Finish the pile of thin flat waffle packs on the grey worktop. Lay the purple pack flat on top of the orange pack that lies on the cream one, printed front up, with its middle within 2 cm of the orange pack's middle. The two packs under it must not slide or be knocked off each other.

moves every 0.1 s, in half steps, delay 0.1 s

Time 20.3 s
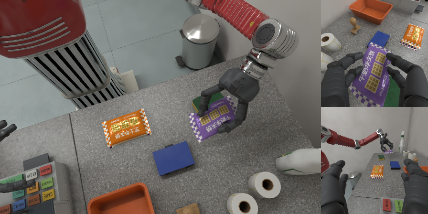C568 R407620270588507548547509412126t518426647i518574647m482574647r482426647e316653303 L521641297450569448428500570050t518533647i518467647m482467646r482533647e523627400

L385494501502512499500
L385496501501514498500
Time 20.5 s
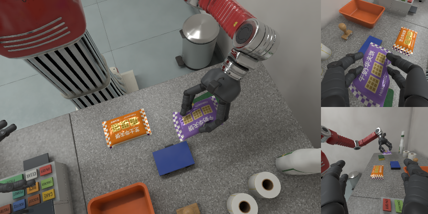C568 R408620270588507548547509412126t518426647i518574647m482574647r482426647e316653303 L508640297448570451431500573050t518533647i518467647m482467646r482533647e522629400

L388500503500514500500
L387502501499512502500
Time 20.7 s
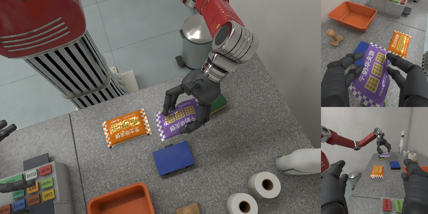C568 R407620270588507548547509412126t518426647i518574647m482574647r482426647e316653303 L496640297446571454435500576050t518533647i518467647m482467646r482533647e521631399

L390506502497510505500
L392510503497510505500
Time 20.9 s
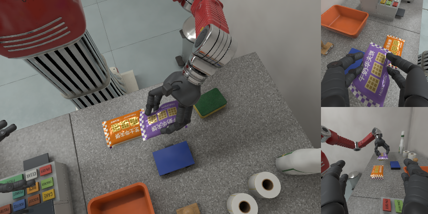C568 R407620270588507548547509412126t518426647i518574647m482574647r482426647e316653303 L484641297444570456438500578050t518533647i518467647m482467646r482533647e519634397

L403512502497508503500
L415514503497506503500e476534484
